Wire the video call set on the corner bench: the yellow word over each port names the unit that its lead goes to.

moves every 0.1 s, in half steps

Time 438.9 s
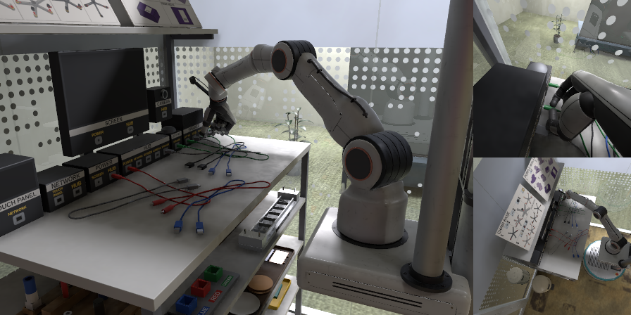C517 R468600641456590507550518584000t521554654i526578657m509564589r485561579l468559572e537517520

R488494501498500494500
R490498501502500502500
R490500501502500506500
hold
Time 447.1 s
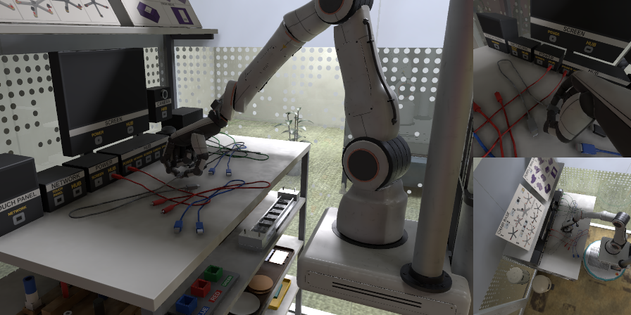C517 R458600521486592462406500535003t524548654i526583656m509563590r486558581l469559573e557484479

R498494502498462500500t502510496i502490495
R498496502498462502500t502512495i502488494r499502499
R498500502498462500500
R498502500498462500500
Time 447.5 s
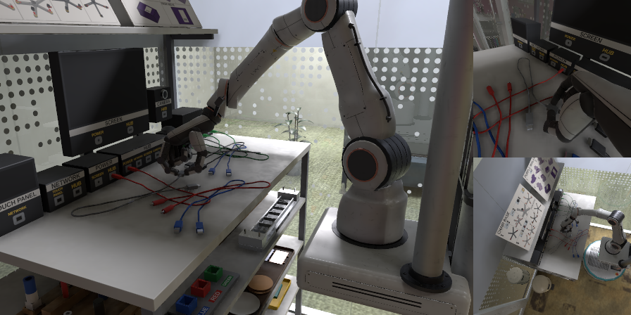C517 R458600521499591459400500503003t524549654i526583656m509564589r485561580l469559572e550488486

R498504500498462500500t502512495
R500504500500462500500
R500506498500462500500
R498508498498464500500
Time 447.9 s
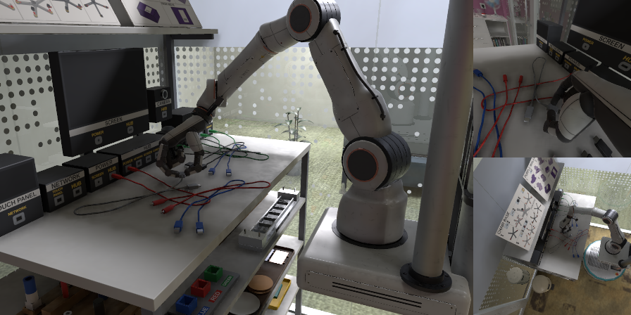C517 R458601521511592461403500474003t525549654i526583656m509564589r485561580l469559572e543493493

R498518498498476500500
R500524498498490500500
R502516498
R502504500500500500500t502511496i501489495
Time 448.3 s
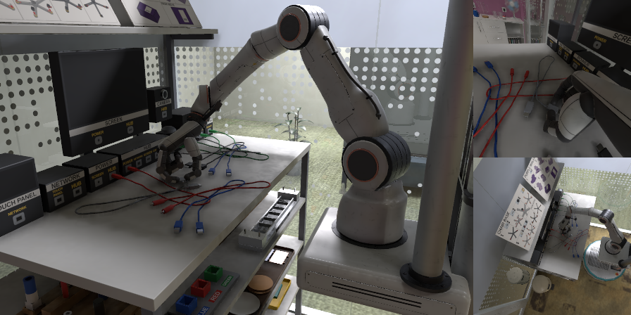C517 R458605521515591462407500463003t525549654i526583656m509564589r485561580l469559572e539497497

Rt502506498i501493497m500500499l500501499
Rt502505499i501494498
hold
Rl501500500
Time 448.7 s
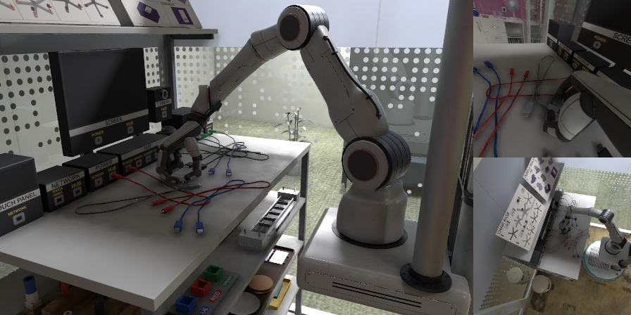C517 R458605521515591462407500463004t525548654i526583656m509564588r485561579l468560572e539497497

Rt500503499i500496499
R500498498t500501500i500499500l500500501
Rt500499500i500501500l499500500
Rt500499500i500502500
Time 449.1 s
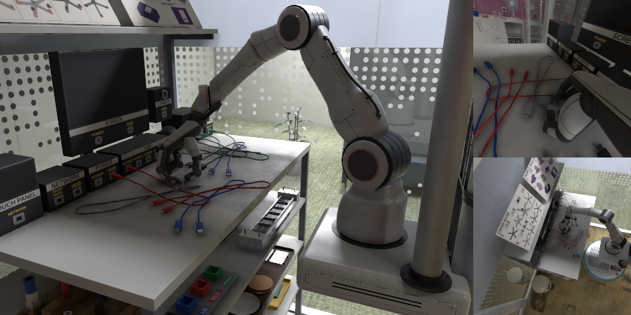C517 R458605521515591462407500463006t525547655i526584657m509564588r485561579l468560572e539497497

R502492498t500498499i500502499l501500500
R502472498t500498500i500503500l501500500
R502456498502504502500t500495500i499506500m500499505r500498503l501500502
R502452498504514502500t500497500i499505500m500497510r500498504l502496505
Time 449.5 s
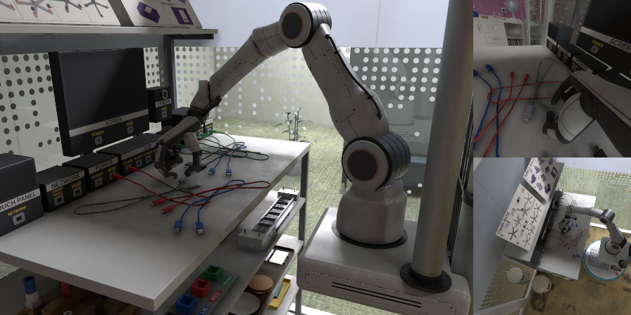C517 R458600521514592462407500464010t525544654i525588657m509564589r485561580l468560572e541495495

R504462496504526502500m500497511r500497509l502496508
R504476496506534502500m500499510r500499506l501499504
R504488496506536502500m500501507l500500502
R504492496508538501500r500500503l501500502
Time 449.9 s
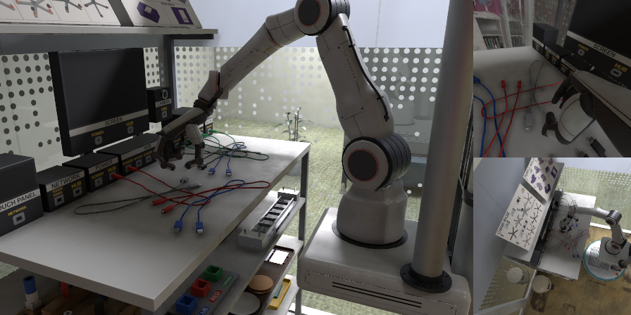C517 R457595520505593463401500487013t525542654i525591656m509561603r485559588l469557579e549488487

R504492496508538501500m499501502l500500504
R504490494508538499500r500500503l501500502
R504492496508538499500m500500501r500500503l501500502
R504494496510538499500l501500502
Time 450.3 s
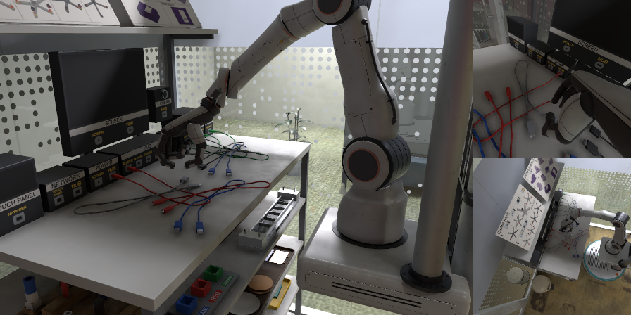C517 R457593520497594467401501512013t525542654i525591656m509562605r486558591l469557582e557483477

R504494496510538499500r500499502l500500502
R504494494508538499500l500499502
R504494494506538498500l501499501
R504496496506536496500
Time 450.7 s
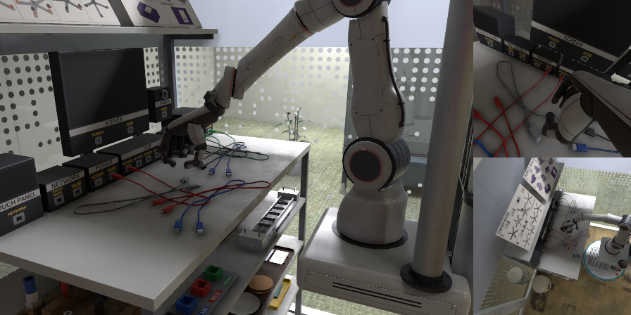C517 R457593519488596475410500544013t525542654i525591656m509562605r486557594l469556585e565480468

R502496496506534498500
R500496496506530498500
R502496496506524498500
R502498496504522498500
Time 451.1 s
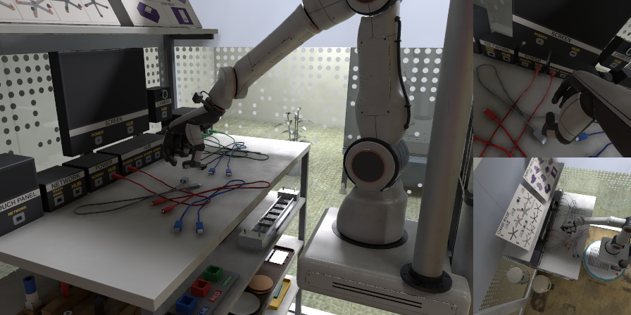C517 R457592519485597480421500562013t525542654i525591656m509562605r486557594l470555585e569479463

R502498496502522498500
R500498496502522498500
R500498498502522498500
R502498496502522498500
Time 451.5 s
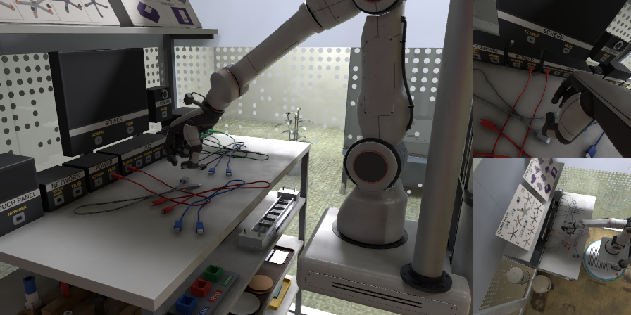C517 R457592518483597485433500574013t525542654i525591656m509562605r486557594l470555585e571479461

R502498496502524498500
R502500498502526498500
R502500498500530498500
R502500496500534498500
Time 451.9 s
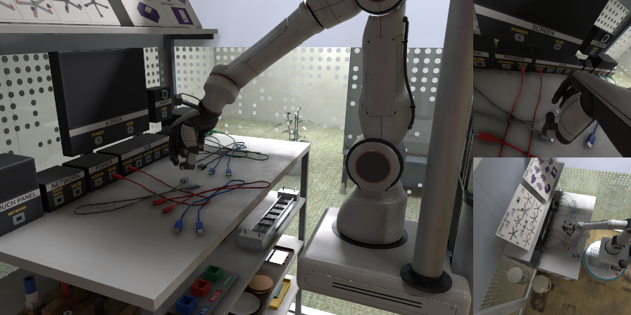C517 R458592518482598489450501587013t525542654i525591656m509562605r486557594l470555585e571479461

R500500496502538500500
R500500496502540500500
R502500496500540500500
R502500496500538500500
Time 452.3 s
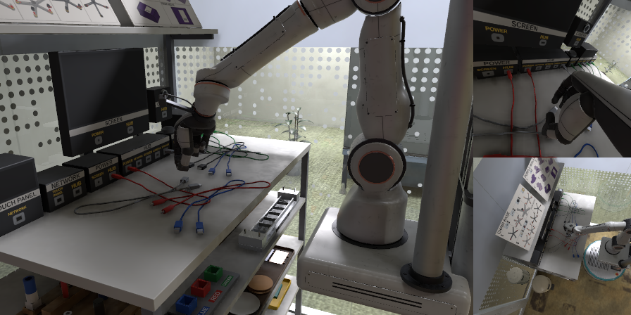C517 R457592517479598495477500597013t525542654i525591656m509562605r486557594l470555585e568479461

R502502496500538500500
R500502496500540500500
R500502496500540500500
R500502496500538502500
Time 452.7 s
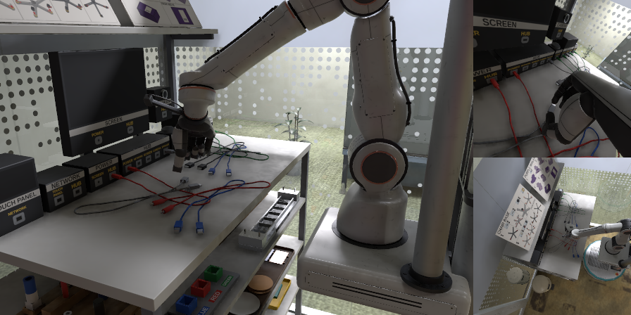C517 R457592517478597502507500600013t525542654i525591656m509562605r486557594l470555585e562480462

R502502496500538502500
R502502496500538502500
R500502496500538504500
R500502496500538504500
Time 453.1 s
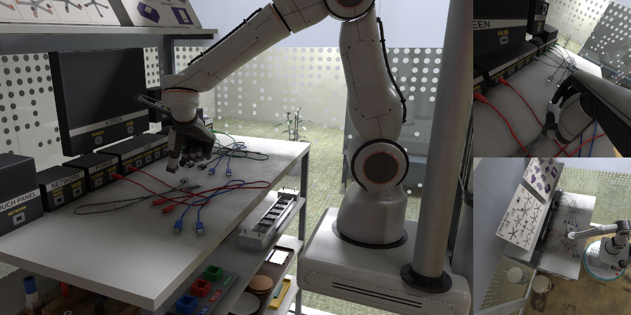C517 R457593516476597509535500594013t525542654i525591656m509562605r486557594l470555585e554482462

R502502496500538504500
R502502496502538504500
R500502496504538504500
R500504496504538506500
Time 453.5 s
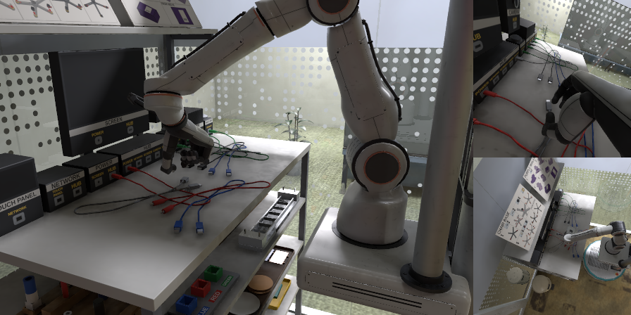C517 R457593516477596517557500582013t525542654i525591656m509562605r486557594l470555585e546485462

R500504498504538506500
R500502498504536506500
R500500496504536506500
R500502496506536504500
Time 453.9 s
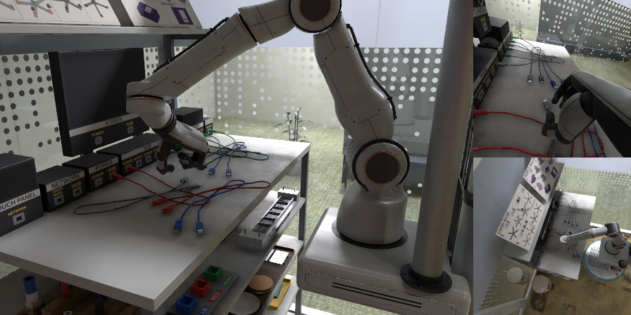C517 R457593515479594528581500559013t525542654i525591656m509562605r486557594l470555585e537488462

R500502498506538504500
R500502498508538503500
R500502498508536503500
R500504498508536503500
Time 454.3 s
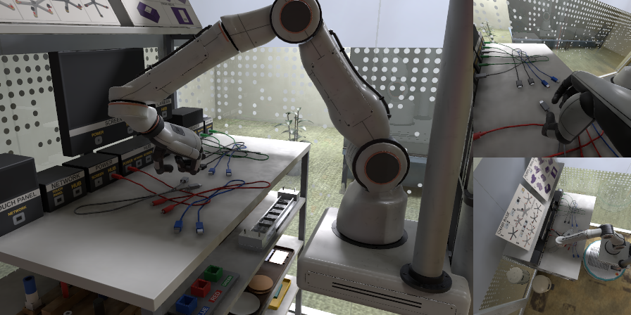C517 R456594515486591539594500534013t525542654i525591656m509562605r486557594l470555585e528493463

R500502500508538503500
R500502498510538503500
R500502498510536501500
R500504498510536501500
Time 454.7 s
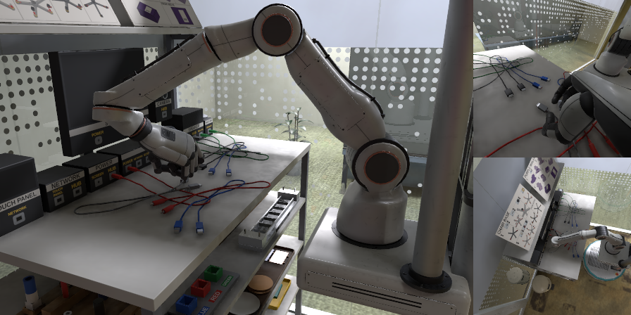C517 R457594515497588548600500506013t525542654i525591656m509562605r486557594l470555585e520500465

R500506498510534501500
R500508496508530499500
R500508496506520500500
hold
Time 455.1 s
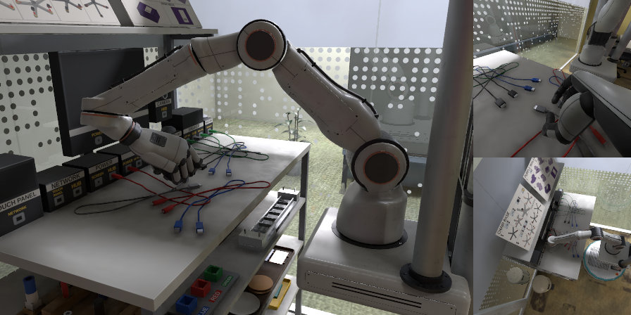C517 R457596514509585552599500484013t525542654i525591656m509562605r486557594l470555585e513507467

R502498500500502500500
hold
hold
hold
hold
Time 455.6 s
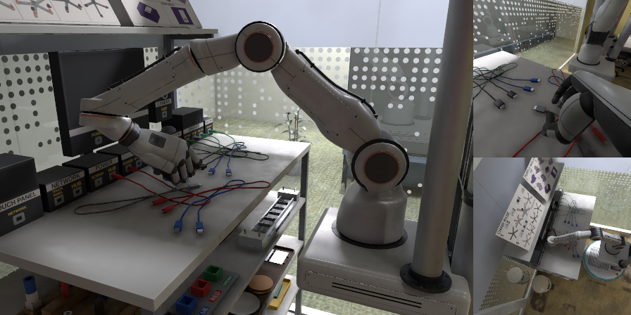C517 R457596514509585552599500483013t525542654i525591656m509562605r486557594l470555585e512507467

hold
R504498504
hold
hold
hold
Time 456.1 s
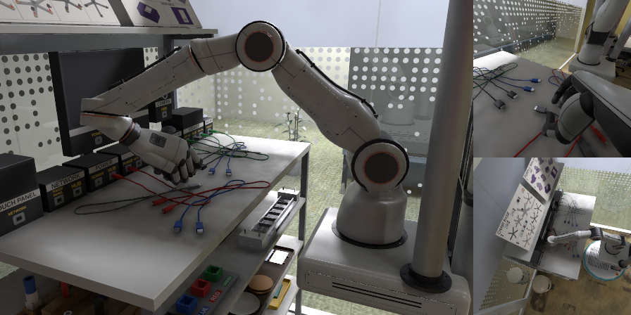C517 R457596514509585552599500483013t525542654i525591656m509562605r486557594l470555585e512507467

R509508519500506500500i500499500
R515518537500510500500
R515530539500512500500
R512536527500510502500
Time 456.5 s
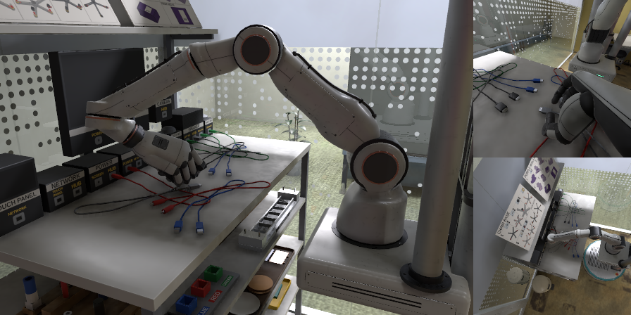C517 R459599519512585552598499478013t525542654i525591656m509562605r486557594l470555585e511509471

R507534514500506502500
R504526504
R502512498
hold
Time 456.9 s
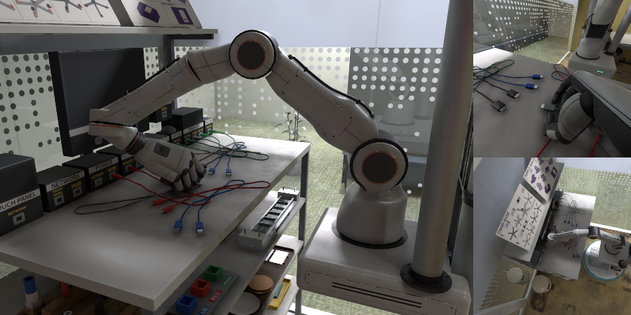C517 R459605521514585551597500474013t525542654i525591656m509562605r486557593l470555585e509511472

hold
Rt500502500i500497500
Rt499505500i500495500
hold
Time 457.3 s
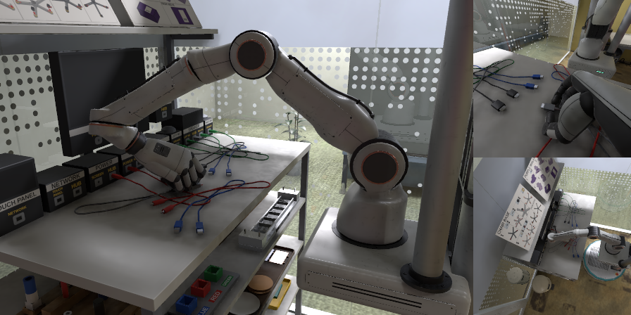C517 R459605521514585550597500474011t525543654i525589656m509562605r486557593l470555585e509511472

Ri500495500
Ri501495500
Rt500502500i501495500
Rt500500499i500498499
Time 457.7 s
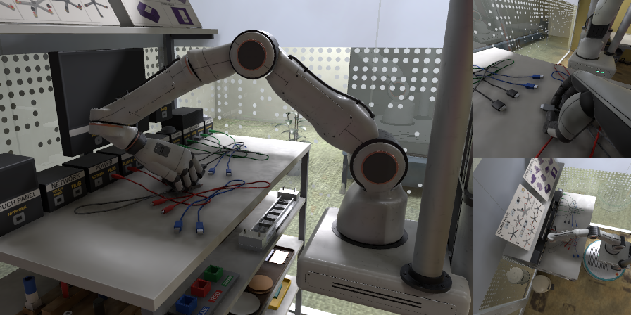C517 R459605521513585550597500474004t525547654i526583657m509562605r486557593l470555585e509511472

Rt500506498i501493497m500500497r500500497l500501497
Rt501512496i502488494m500499495r500500496l501500496
Rt501513495i502487494r500500496l501501496
R502502502t501513495m500500495r500500496l501501496
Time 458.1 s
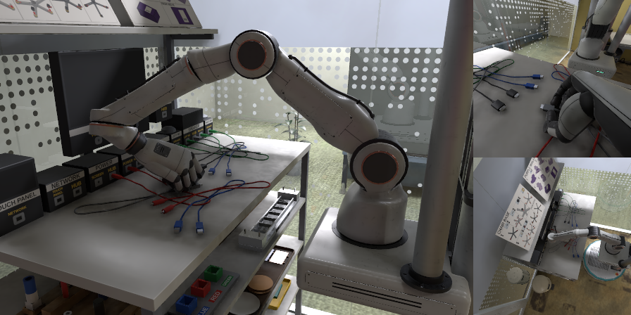C517 R459605521513585551597500475002t525548654i526582656m509561601r486557590l470556581e509511472

R502486502m500500495r500501496
R502466504502498500500r500501496l500501497
R503442508502486500500t501511496i502489495m500500496r500501496l500501497
R499432516500472500500t501507498i502492497m500500496r500501496l500501497
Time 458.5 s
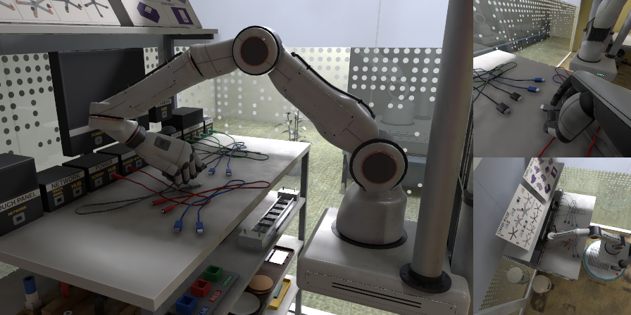C517 R459601522512585551597500476002t524548654i526582657m509561596r486558586l470558577e512508471

R494446532500464500500t501506498i501493497m500500496r500501496l500501497
R489470549502462500500t501508497i501492496m500501496r500501496l500501497
R488490555502462500500t501509496i501491495r500501497
R488496555502462500500t501511495i502489494m500502498r499502498
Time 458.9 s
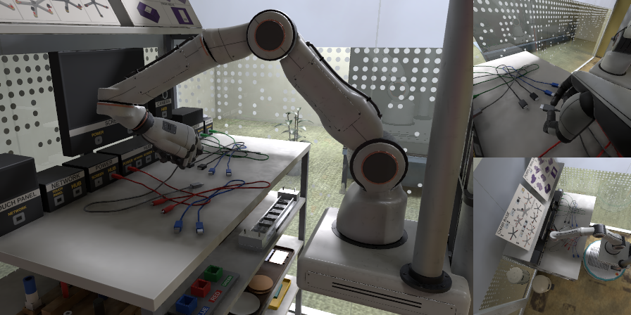C517 R456591532496585553600500507003t524548654i526582657m509562590r486559580l469559573e519501470

R488498553500460500500t501512495i502488494
R487498551500460500500t502513494i503487493m500501499
R489498551500462500500
R489498551500462502500
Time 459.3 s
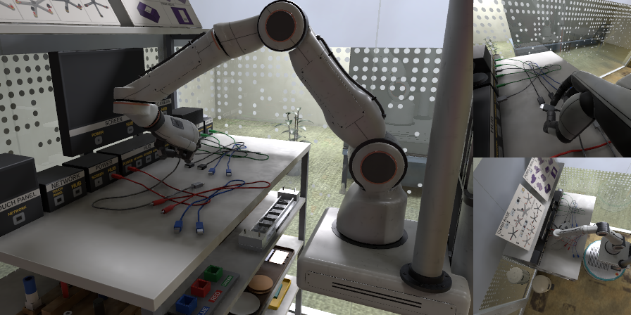C517 R453591543482585549594500535003t524548654i526582657m509564589r485560580l469559573e525496471

R489498551502460502500
R489498551502460502500
R487498551500462500500
R488498555500462500500
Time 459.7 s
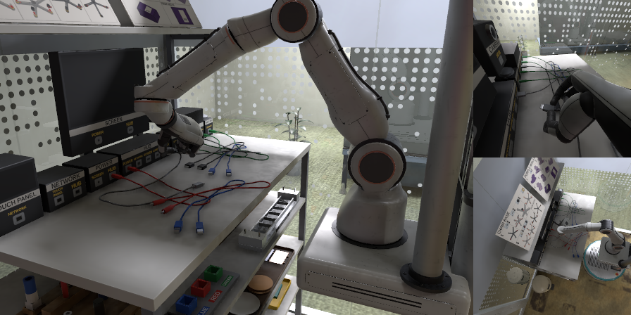C517 R449591553468585542579500561003t525548654i527582657m509564589r485560580l469559573e532492473

R488500557500462502500
R486502557500460502500
R480516556500462502500
R476530552500464502500
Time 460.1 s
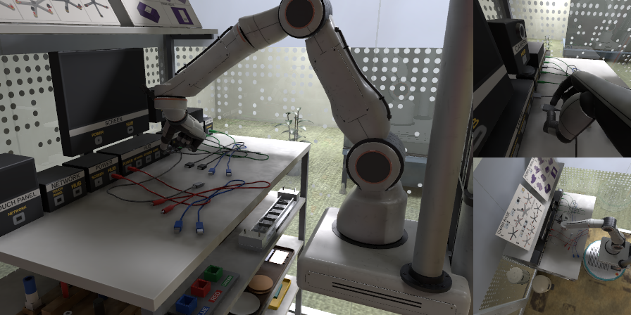C517 R444593565457585531558500581003t525548654i527582657m509564589r485560580l469559573e537491477

R476538536500474502500
R481536519500486502500
R490522507
R498506502502500502500
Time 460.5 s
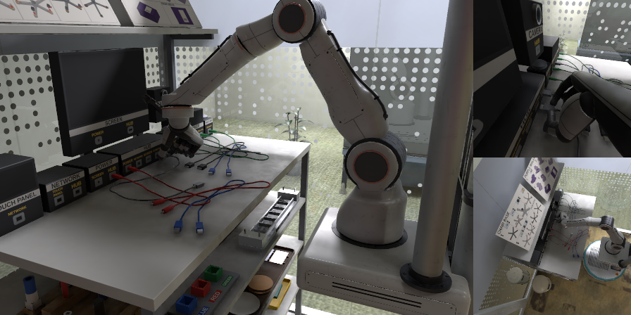C517 R440600570453585524547501588003t525548654i527582657m509564589r485560580l469559573e534493481

Rt502511496i501489494r500501499
Rt501507497i500492496l500500499
R500498500t501505498i500494497
R498498498500508496500
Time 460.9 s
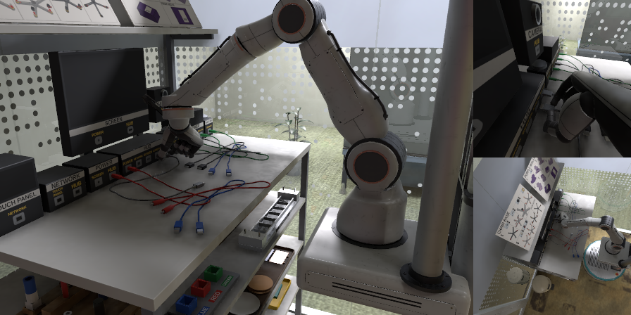C517 R440600570453585525548500588004t525548654i526582657m509564589r486561579l468559572e534493481

R496498496499514490500t501506498
R494498496501518488500t501507498
R494500498501518488500t501508497i502492496
R494500498t501510496i502491495
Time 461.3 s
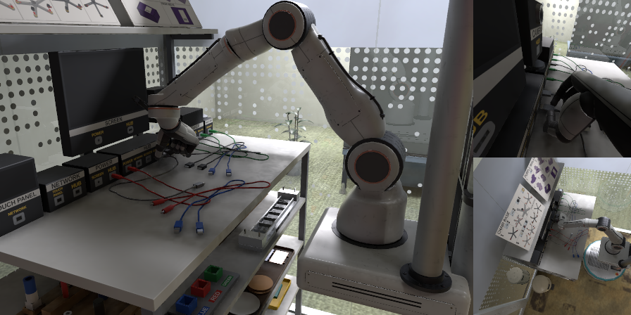C517 R439600570463588530558496582004t525548654i526582657m509564589r486561579l468559572e528497481

R494500500500504498500t501511496i502490495
R492498505t501512495i502488494
R488498507t501508497i501492496
Rt501506498i501494497
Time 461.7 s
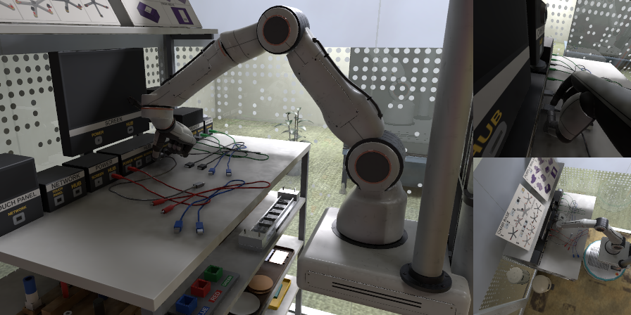C517 R437600571465588531559495581003t524548654i526582657m509564589r486561579l468559572e525499482

Rt502507498i501493497
Rt502509497i502491496
Rt502510496i502490495
R498498502t503514494i503486493m500500501r500500501l501500501
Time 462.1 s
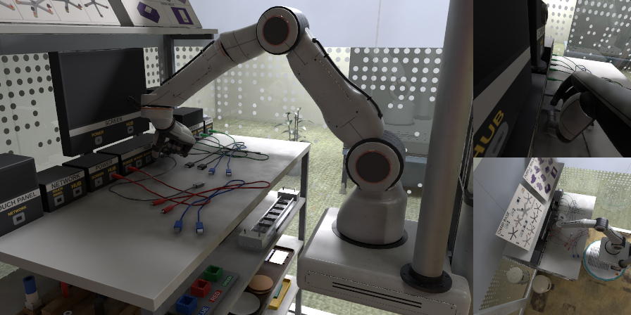C517 R437600571465588531559495581003t524548654i526582657m509564589r486561579l468559572e525499482

R496498502500498500500t504522489i504479487m500500502l501500502
R494498504t505528486i505474483m500500501l501500501
R494498504i505473483
R494498504500498500500t505528485m500500499r500500499
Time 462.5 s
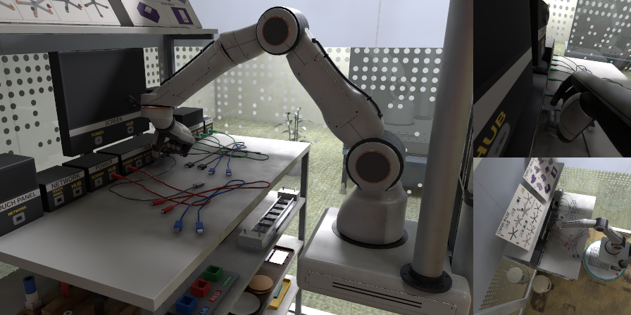C517 R436600571465588531559495581003t523549654i526582657m509564590r486561580l469559573e525499482

R494498504t506528485
R494500504i506472482l501500499
R492500505498498500500
hold
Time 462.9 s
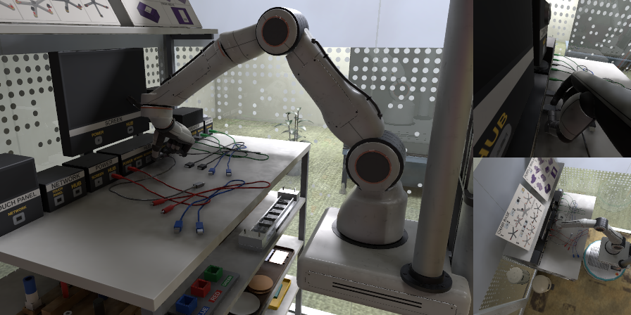C517 R436600572464589530558496581002t522549653i526582657m509564589r486561579l469559572e525499482

hold
R494498502
hold
hold
R500498502t506525488i505475484
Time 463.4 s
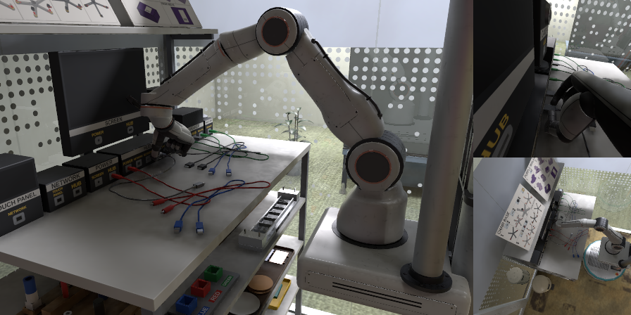C517 R435600572464589530558496581002t523549653i526582657m509564589r486561579l469559572e525500483

R504498500t503512495i502488494
Rt499500500i499500500
R504498500t499499500i499501500
R510498499t500498500i500502500
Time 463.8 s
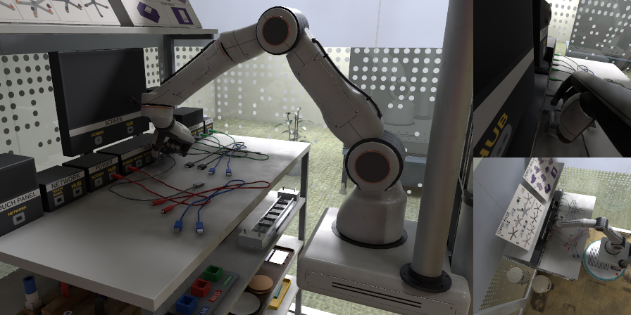C517 R436600572464589529557496582004t522548654i525584658m509564589r486561579l469559572e525499482

R516500497t500498500i500502500
R520502495502498500500t500496499i500503499
R520502493504498500500
R516504493504498500500i500503500m500500502r500499501l500499501
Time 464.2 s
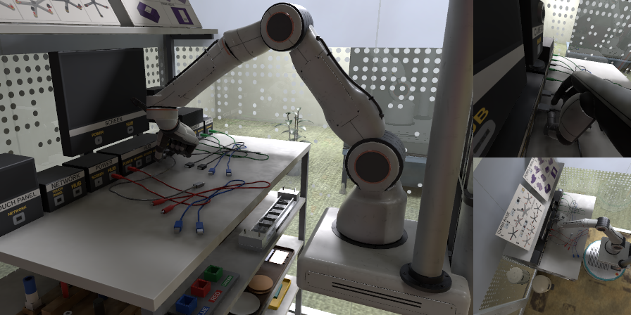C517 R439601570464588531556494582010t522544653i525587657m509564590r486561579l469559572e528497481

R512504495t501501501m500499508r500498506l501498505
R508500499502500498500t502501501i500501500m500497510r500498505l501496506
R504498500t502501501m500498510r500498509l501498507
Rm500500507r500500506
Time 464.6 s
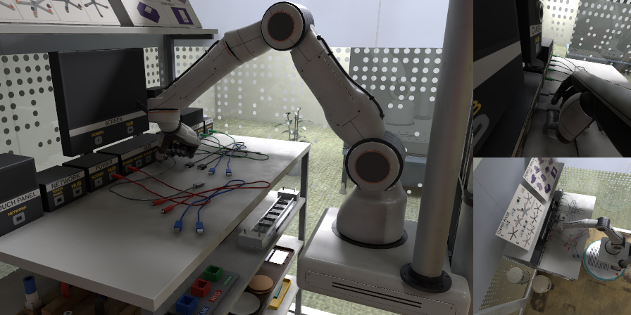C517 R440601570465588531556493582009t524545654i525588657m509561601r486558588l469555579e528497481

Rm500501505r500500505l501500503
Rt500503501i500497500m499501503r500499505l501500505
R500498502t500505500i500495500
R498500504i500495500m500500501
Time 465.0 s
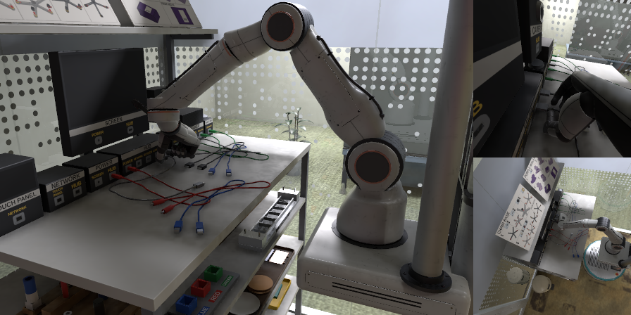C517 R440601570465588532556493582005t524548655i525585657m509562605r486557594l470555585e528497481

Rt500499500i500494500
Ri501494500
R502498500i501494500
Ri501494500
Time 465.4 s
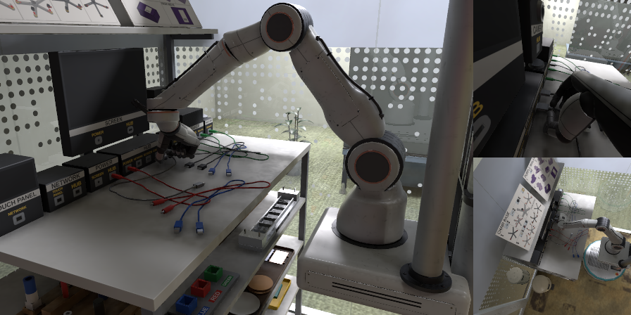C517 R440602571465588532556493582003t524546655i526579657m509562605r486557594l470555585e527497481

Rt500501499i500497499
Rt501506498i501496497m500500499r500500499l500500499
R500498500t500504500i500497500m500500501r499500500
R498496502t501506498i501495498m500500499r500500498l500500498
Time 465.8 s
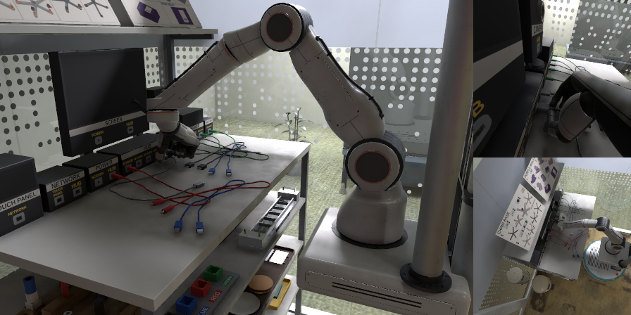C517 R440602571465588531556493582000t524548655i527576657m509562605r486557594l470556584e527497481

R496496502t502512495i502489494m500500496r500500496l501500496
R494496502t503518492i503484490r500500496l501501496
R492496503m500500495r500500496l501501496
R490496505m500500495r500500496l501501496
